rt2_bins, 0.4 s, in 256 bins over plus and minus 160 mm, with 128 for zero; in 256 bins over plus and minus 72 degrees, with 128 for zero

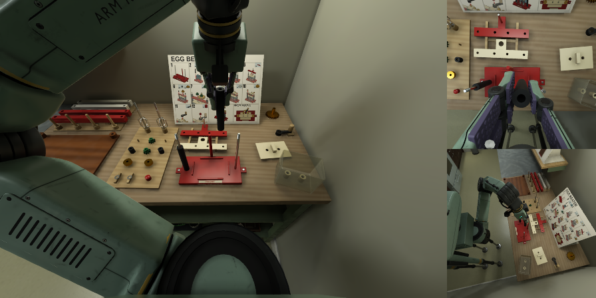R 570 7 286, 32 1 -95, 1 -100 -1, 19. Base. Head 0 48. Camera 235 0 474, 67 0 -74, 0 -100 0

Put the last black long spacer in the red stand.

0 115 92 131 128 128 128 238 128 128 128 128 128
